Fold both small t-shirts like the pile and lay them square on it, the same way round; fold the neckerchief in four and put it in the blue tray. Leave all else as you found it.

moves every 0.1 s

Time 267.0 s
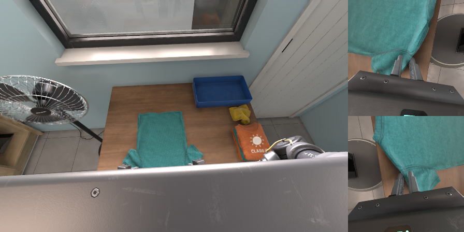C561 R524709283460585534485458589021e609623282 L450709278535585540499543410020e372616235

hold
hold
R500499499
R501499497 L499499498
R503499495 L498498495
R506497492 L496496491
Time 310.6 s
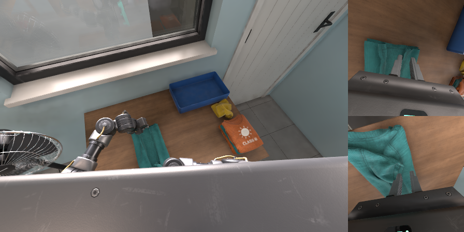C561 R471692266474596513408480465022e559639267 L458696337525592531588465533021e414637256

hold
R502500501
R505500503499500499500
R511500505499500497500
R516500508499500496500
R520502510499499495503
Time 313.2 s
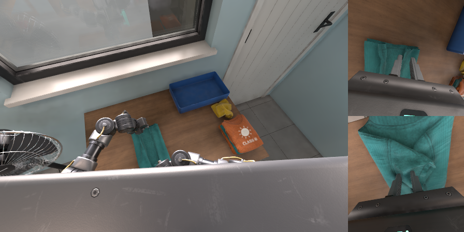C561 R488707274490599507407493465025e565639265 L458696338525592531588465533021e414637256

R500506500
R501506500500500500497
R501506500
R500506500
R500506500
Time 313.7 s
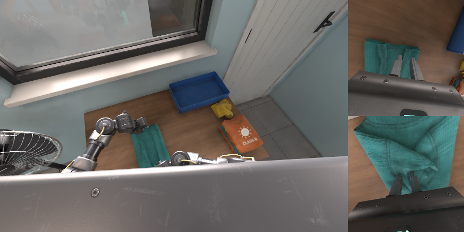C561 R488710275490599508407493465022e565639268 L458696338525592531588465533021e414637256

R500506500
R500507500
R500500500
hold
R500501500500500500503
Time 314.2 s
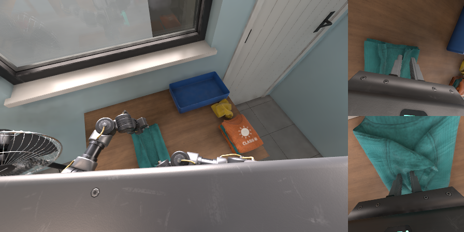C561 R488710275490599508407494465022e565639268 L458696338525592531588465533021e414637256

hold
hold
hold
R500490499499500500497
R500479499
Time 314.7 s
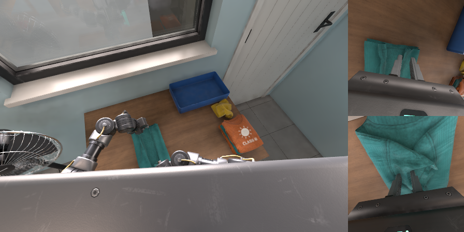C561 R488708274490599507407493465022e564639267 L458696337525592531588465533021e414637256

R500472500
R500472500
R500481500501500500500
hold
hold
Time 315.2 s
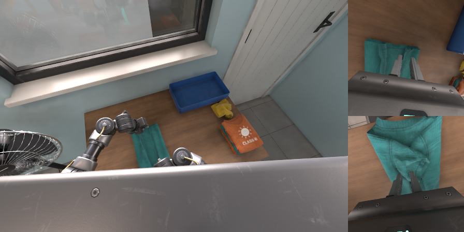C561 R488699275490599507407493465021e562641255 L458696338525592531588465533021e414637256

R501500501500500500503
hold
hold
hold
hold
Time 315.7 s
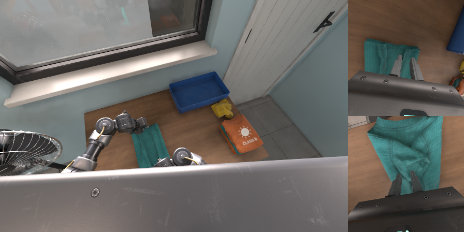C561 R488699274490599507407493465024e562641255 L458696338525592531588465533021e414637256

hold
R499500501
R499500502500502501500
R498501506500505502500
R497501510500508503500e503498514
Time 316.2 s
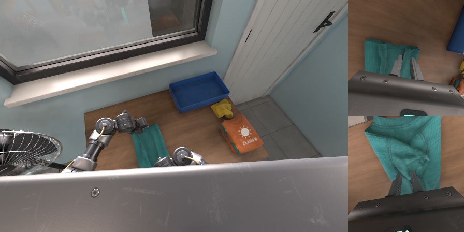C561 R487699276489599508405492469024e562641257 L458696338525592531588465533021e414637256

R496502515499511504500e504497521
R496502519498515506500e506495527
R497503523497518507500e509493533
R498502527497520507500e510490537
R499501531496523508500e511487541
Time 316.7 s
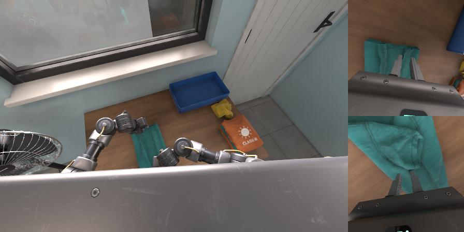C561 R486700286481598509402482494024e565638271 L458696338525592531588465533021e414637256

R501501534494525508500e512484544
R504501537493527508500e513480547
R508499541492529508500e514476548
R512497544490530507500e515472548
R515495545489531507500e514469545
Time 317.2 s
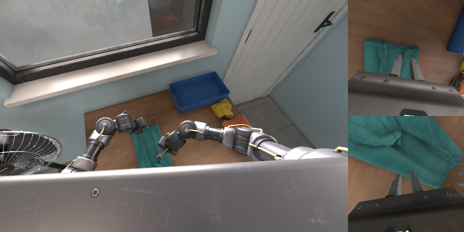C561 R489700307472596508417472548024e572627294 L458696338525592531588465533021e414637256

R517492547489531506500e515466544
R520490547489531505500e515465541
R521487546489530505500e514464537
R522486544489529504500e513464533
R522484542489528503500e512465529
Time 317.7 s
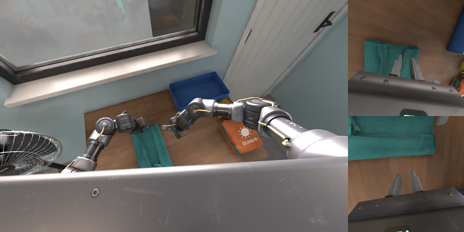C561 R498695328468594506452478585024e579610314 L458696338525592531588465533021e414637256

R521483538490525503500e511467524
R520484533491522503500e510470520
R517485528492519502500e509474516
R514487523494515501500e507479512
R511489518496512501500e505485508
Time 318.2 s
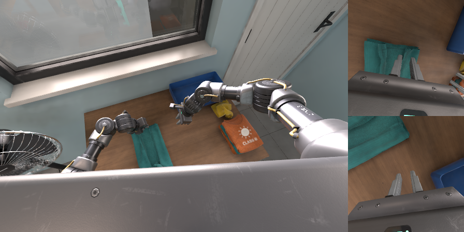C561 R507686346466594505489491599024e584595323 L458696338525592531588465533021e414637256

R507493511497508501500e503490505
hold
R501499501
hold
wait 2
L500499500500501500500
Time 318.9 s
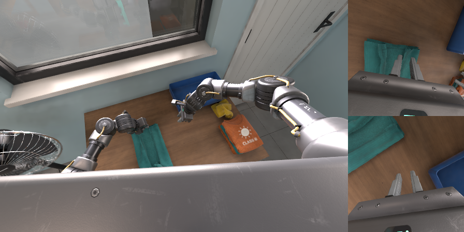C561 R509685347465594504494493600024e585593325 L458696337525592531588465533021e414637256

L501499500501502500500
L502498501501504501500
R500501500 L502498500501507501500
L503497501502509502500
R500501500 L503496502503511502503
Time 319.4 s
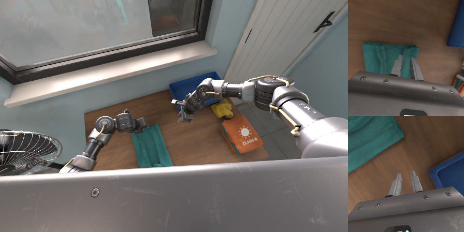C561 R509686348465594504494493600024e585593324 L459695338526591531592466522021e413636257

R500501500 L505495503503514502500
R500501500500500500503 L506494502504516503500
R500501500 L506495502504517503500
R500501500 L506494503504518503500
R500502500 L506495503504518503500
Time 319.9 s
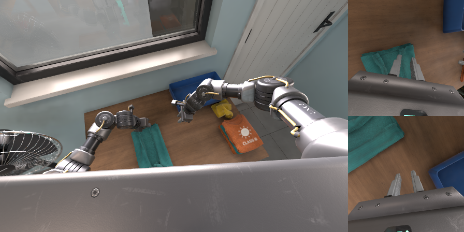C561 R509686348465594504494493600027e585593324 L462692339530591529595471492024e410634263

L506495502504518503500
R500501500 L506496502503518503503
R500501499 L506495503503518503500
R500502499 L506496503504518503500
R500502500 L506496503504518503500
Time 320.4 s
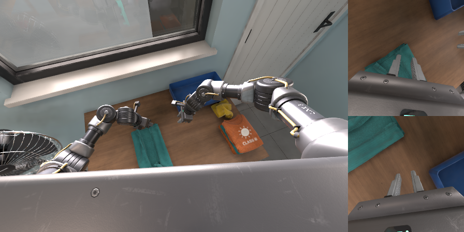C561 R509687347465594504494493600027e584594324 L465690341534591525589477461027e408631269

L506497502504517503500
R500501500500500500503 L506497503504517503500
L506498502504518503500
R500501499 L507498503504518503503
R500502500 L506499503504518504500
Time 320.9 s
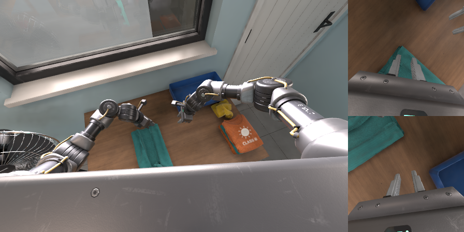C561 R509688348465594504494493600030e584594324 L468689342536591520574486434029e408628276

L506499503504518504500
R500502500 L506499502504518503500
L506499502504517503500
R500501499 L507499503504518503500
R500501500500500500503 L506500503504518503500
